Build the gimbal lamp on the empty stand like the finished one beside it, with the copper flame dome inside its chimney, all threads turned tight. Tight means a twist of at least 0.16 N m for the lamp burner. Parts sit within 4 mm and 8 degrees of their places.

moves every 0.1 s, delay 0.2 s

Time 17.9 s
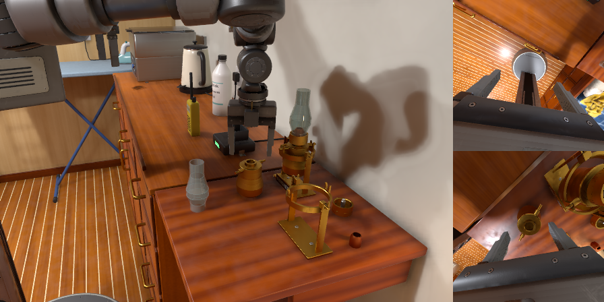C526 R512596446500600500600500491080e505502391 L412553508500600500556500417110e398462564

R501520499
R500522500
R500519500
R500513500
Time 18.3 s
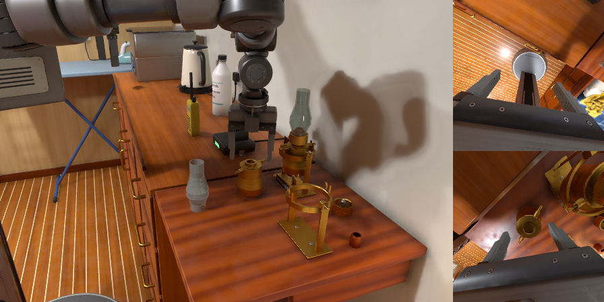C526 R513601446499600500599501490080e506506392 L412553508500600500556500417110e398462564

R500507500
hold
hold
R499500500500500500470
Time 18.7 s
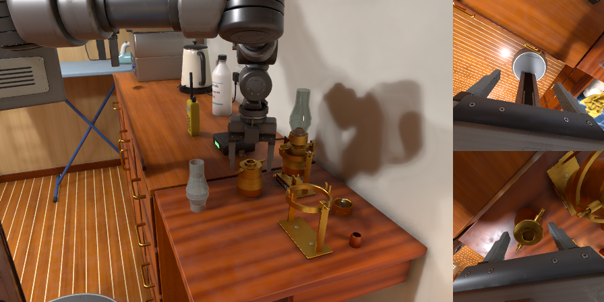C526 R513606446499600500600501490080e506508393 L412553508500600500556500417110e398462564

hold
hold
hold
hold
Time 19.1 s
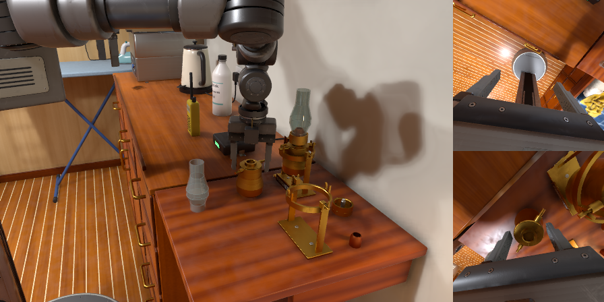C526 R513606446500600500600500490057e506508393 L412553508500600500556500417110e398462564

hold
R500500500500500500491
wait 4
R500491500
R500481499
R502466498501502500500e497476493
R503454493500504499500e496473486
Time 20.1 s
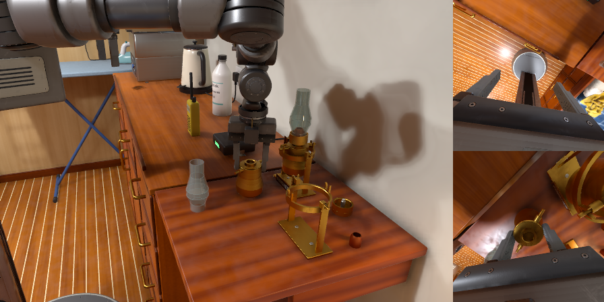C526 R513605445499600500600501490057e506507392 L412554508500600500556500417110e398462564

R508448486500507499500e493469480
R513448477500508499500e490466476
R519454469500510500500e488469471
R522458463500510500500e487476467
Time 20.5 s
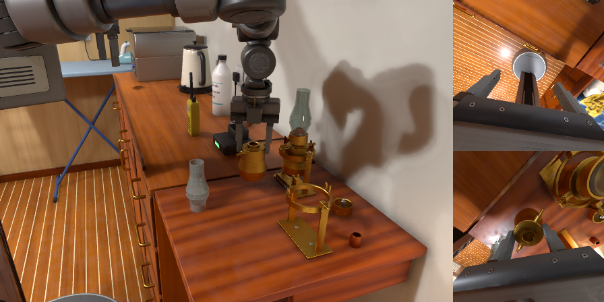C526 R515588442500600500599500484057e503495385 L412554508500600500556500417110e398462564

R525465458500511500500e487482469
R527469456500511499500e486482471
R527473455500511499500e487487474
R528476454500510499500e488492476
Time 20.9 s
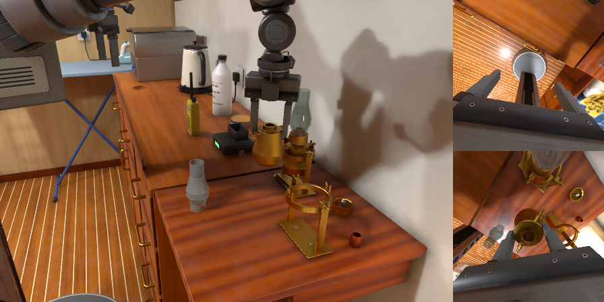C526 R525572425499600500595501468057e498487373 L412553507500600500556500417110e398462564

R527482455500509500500e491498480
R525488458500507500500e493500484
R519500468500505499500e497504490
R513509479500504499500e499507493
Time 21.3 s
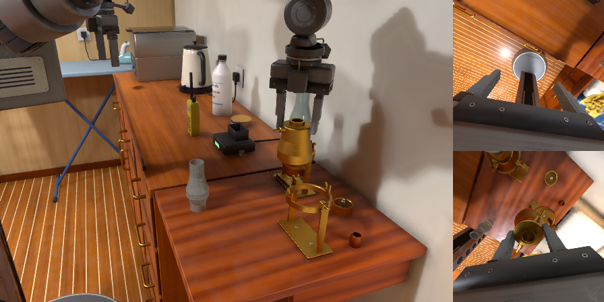C526 R535566409499600501591501458057e494486365 L412553508500600500556500417110e398462564

R506513490e501508497
R502511497e502506500
R499507501e502503502
R498503502
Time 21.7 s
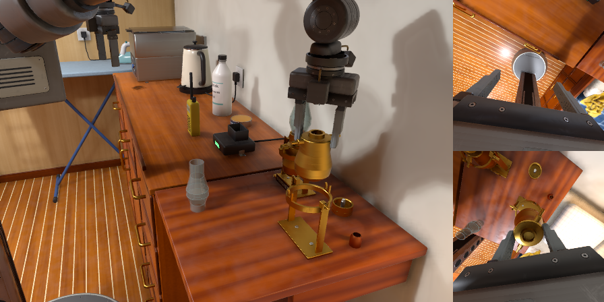C526 R540570401500600501589500453057e494489363 L412553507500600500556500417110e398462564

hold
hold
hold
hold
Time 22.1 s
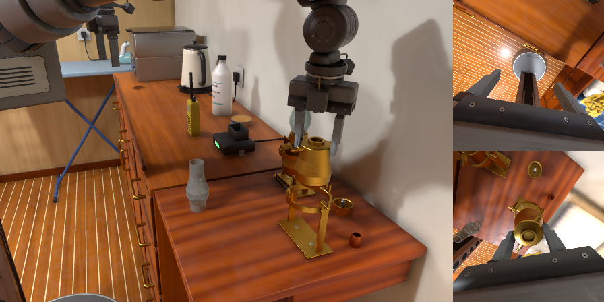C526 R540572402500600501589500454057e495489363 L412553508500600500556500417110e398462564

hold
hold
R498496501
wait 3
R499506500
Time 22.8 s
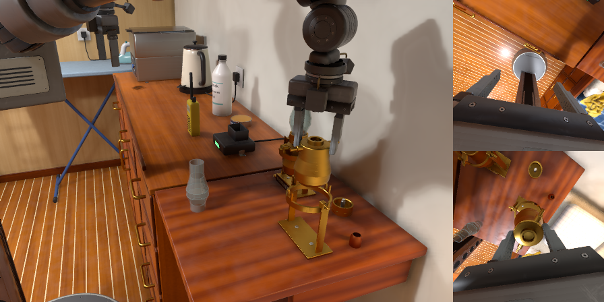C526 R539572402500600501589500454057e494489363 L412553507500600500556500417110e398462564

R499516500499501500500
R499529500499501501500
R500536501
R499538500
R499534500
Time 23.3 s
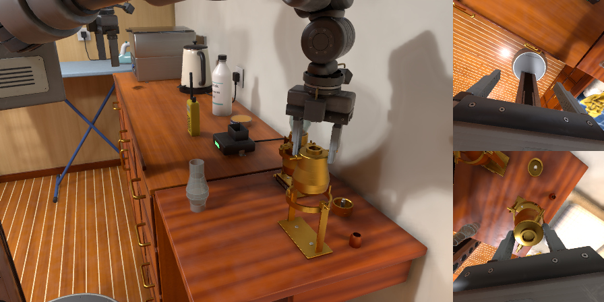C526 R539580402499600500588500453057e496494364 L412553507500600500556500417110e398462564

R498524500
R498515501e502513500
R499509501e501510499
R499508500e501507500
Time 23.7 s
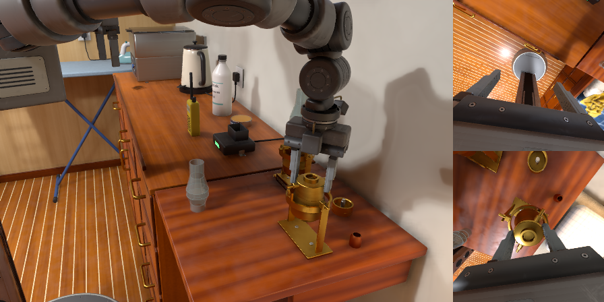C526 R539594402499600500588501453057e498500365 L412553507500600500556500417110e398462564

R499504500
hold
hold
hold
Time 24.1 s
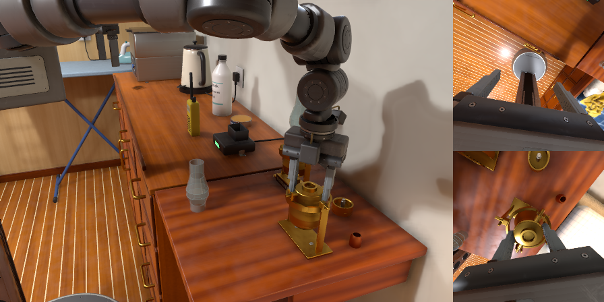C526 R539597402499600500588501453057e498502365 L412553508500600500556500417110e398462564

R499499500500500500521
hold
hold
hold
hold
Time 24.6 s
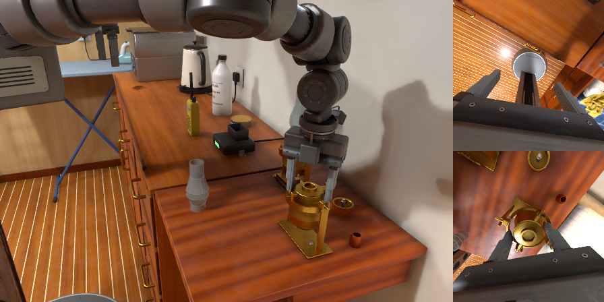C526 R539597402499600500588500453078e498502365 L411553508500600500556500417110e398461564

hold
R499495500
R499486500
R501475502500498500489
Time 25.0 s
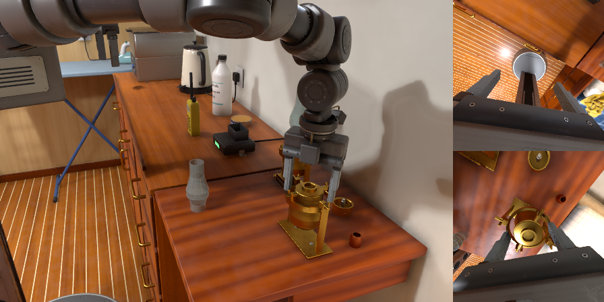C526 R539596402499600500588501453078e498502365 L412554508500600500556500417110e398462564

R504466504500495500500
R511466509500491500500
R519475516500487500500
R527489523500484500500
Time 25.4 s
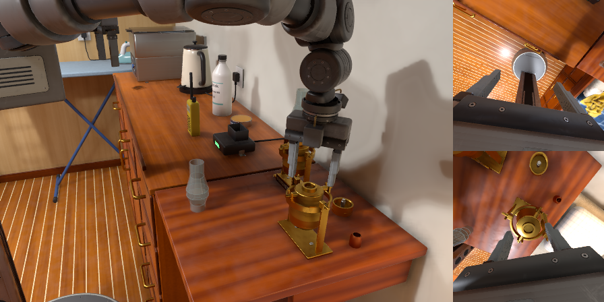C526 R541585403500600500591500458067e498497365 L411553507500600500556500417110e398462564

R532502528500482500500
R534512530500481500500
R534518529500479499500
R532525526500479499500
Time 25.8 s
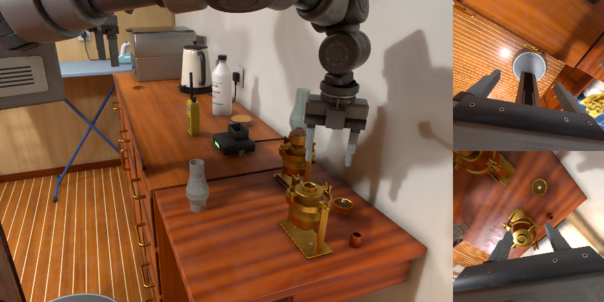C526 R552584413499600500598501481067e503496383 L412553508500600500556500417110e398461564

R529532523500479499500e508534557
R522539519500480499500e505543551
R515543513500483499500e502543539
R509539507500488499500e499535526
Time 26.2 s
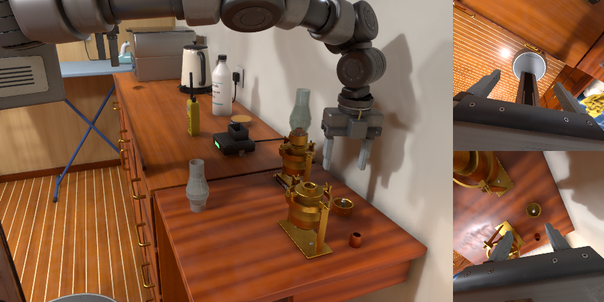C526 R564598423500600500599500512067e507508405 L412553508500600500556500417110e398461564

R504529501e498525513
R501516500500498500500e499512507
R499509499e499505502
Re499503501
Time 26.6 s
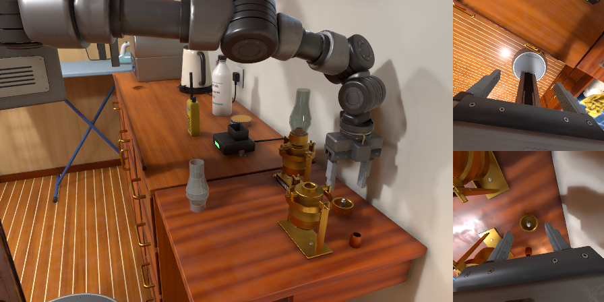C526 R566608424500600500598500520067e506519412 L412553508500600500556500417110e398461564

hold
hold
hold
hold
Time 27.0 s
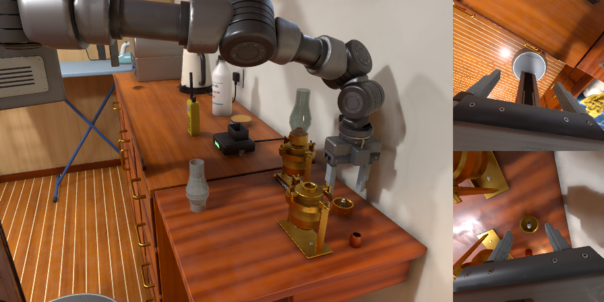C526 R566609424500600500598500520067e506519413 L412553508500600500556500417110e398462564

hold
R500500500
R500504500
R501512499
R501520499
R501526500500500499500
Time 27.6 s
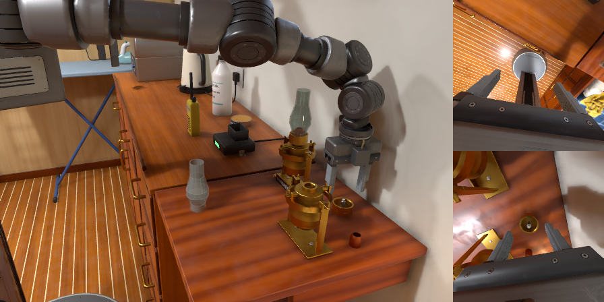C526 R566610424500600500598500520067e506521414 L412553508500600500556500417110e398462564

R500526501
R500520500
R500512500
R500505500
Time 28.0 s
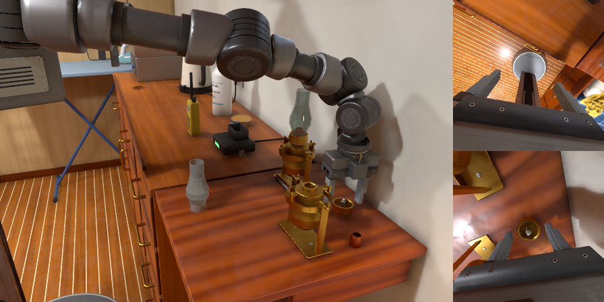C526 R566619424500600500598500520067e504529416 L412553508500600500556500417110e398462564

R500502500
hold
hold
hold
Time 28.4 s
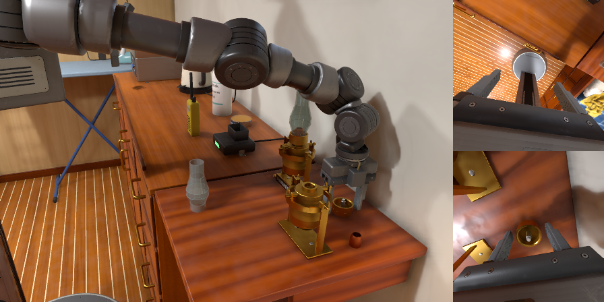C526 R566621424500600500598500520067e504531417 L412553508500600500556500417110e398462564

R500500500500500500477
hold
hold
hold
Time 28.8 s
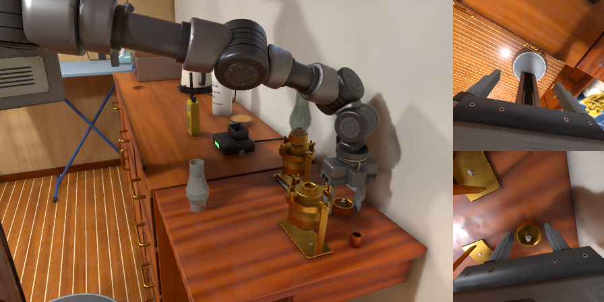C526 R566622424500600500598500520050e504531417 L412553508500600500556500417110e398462564

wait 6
R500500499
hold
hold
R500492500
R500483500500499500500
R500470500500497500500
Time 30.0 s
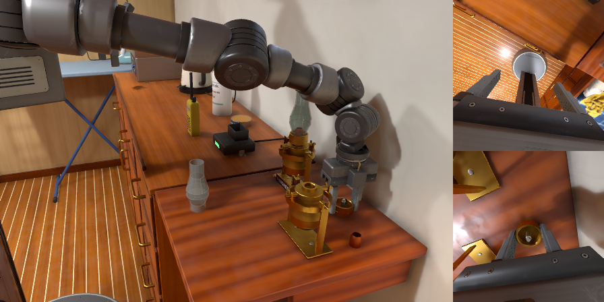C526 R566621424500600500598500520047e504531417 L412553508500600500556500417110e398462564

R498462499500495500500
R496453496500494500500
R492448493500492501500
R486448488500490501500
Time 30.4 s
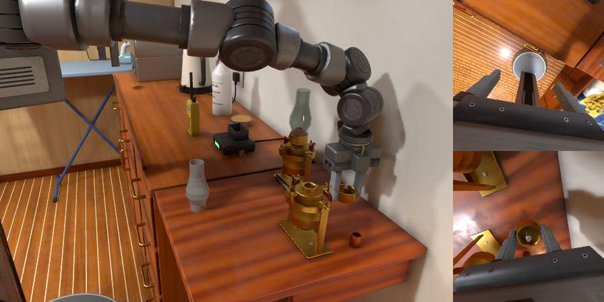C526 R566607423501600500597499526047e506517410 L412554508500600500556500417110e398462564

R480451484500489501500
R474456479500488501500
R469461475500488501500
R466468471500489501500e485477443
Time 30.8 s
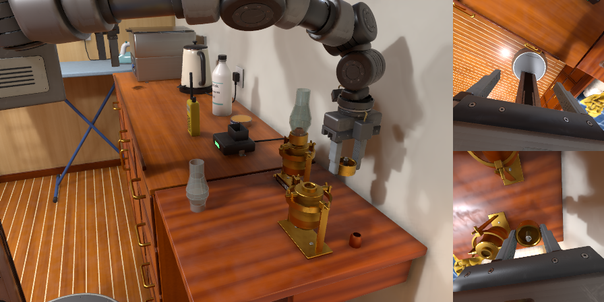C526 R559588418500600500592500539047e505498393 L412554508500600500556500417110e398462564

R464473470500490501500
R466482472500491501500
R470491476500493501500
R478503482500495501500
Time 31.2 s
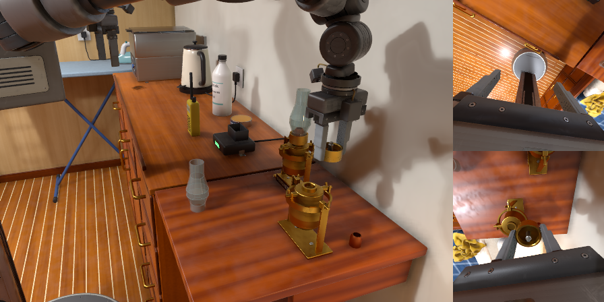C526 R546577406500600500585500552047e499491372 L412553507500600500556500417110e398462564

R487513489500497501500
R494517495500498500500
R498515498
R499509500
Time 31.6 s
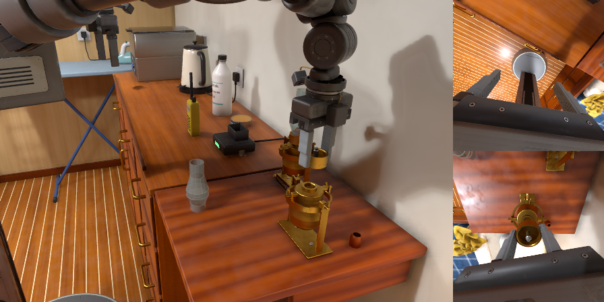C526 R540580401500600500582500557047e496493363 L411553508500600500556500417110e398462564

hold
R500501500
R500500500
hold
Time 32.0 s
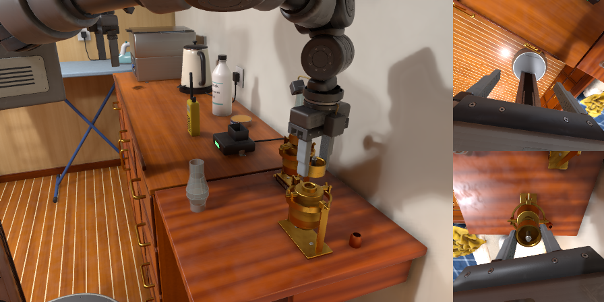C526 R540583401500600500582500557047e496494363 L412553508500600500556500417110e398461564

hold
R499506501
R498512502
R498515502
R499513501
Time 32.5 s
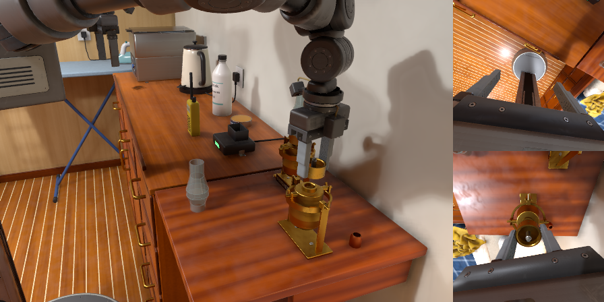C526 R539585401500600500582500557047e496495363 L412553508500600500556500417110e398462564

R499510500
R500508500
hold
hold
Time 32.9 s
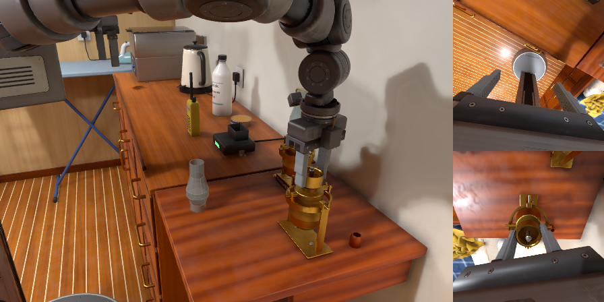C526 R539590402500600500582500557047e497498364 L412553508500600500556500417110e398461564

hold
hold
R500502500500516500500
R500502500500533500500
R500502500500548500500e501504501
